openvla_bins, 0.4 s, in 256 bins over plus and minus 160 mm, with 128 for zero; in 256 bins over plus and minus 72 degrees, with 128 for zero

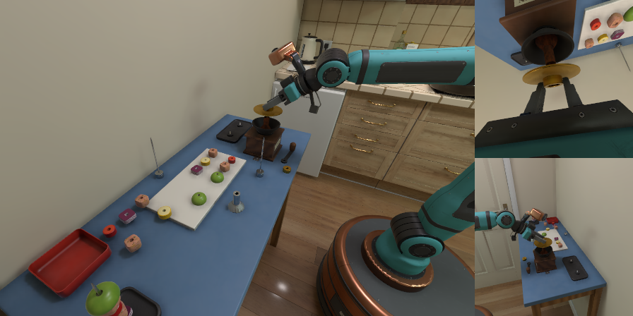R 111 -187 747, -70 30 65, -46 51 -73, 35. Camera 475, 3 -81 -59

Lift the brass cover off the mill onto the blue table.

167 108 153 128 130 129 59
